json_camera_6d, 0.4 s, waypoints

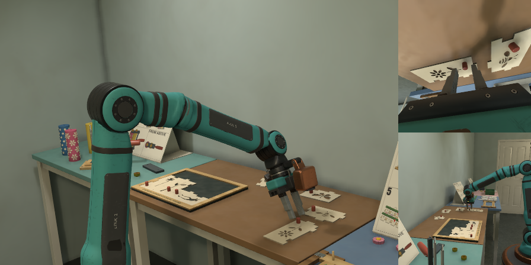R 301 251 1595, 34 93 -14, 79 -20 58, 32. Camera 1466, -7 -97 -24
{"arm": {"position": [0.301, 0.251, 1.595], "rotation": [-0.512, 0.313, 0.800, 0.788, -0.199, 0.582], "gripper": 0.032}}

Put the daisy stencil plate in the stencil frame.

{"arm": {"position": [0.306, 0.264, 1.593], "rotation": [-0.511, 0.313, 0.800, 0.788, -0.200, 0.582], "gripper": 0.032}}
